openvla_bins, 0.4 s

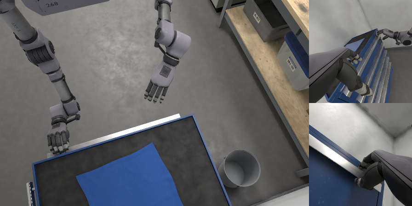R -367 203 1099, 30 94 -18, 8 -21 -98, 21, tips 15 30 124, 22 66 125, 5 66 125, -12 65 121, -31 62 109. L -3 -59 1100, -20 52 83, 43 -71 55, 88, tips 15 5 125, 25 -98 126, 5 -98 125, -15 -99 122, -38 -96 106. Base. Camera 1188, 1 -40 -91

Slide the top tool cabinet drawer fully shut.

128 128 128 128 128 128 107 128 121 128 129 137 128 128 137 129 127 135 128 126 135 128 128 128 128 128 128 128 233 128 128 128 128 128 128 128 128 128 128 128 128 128 128 128 128 128 128
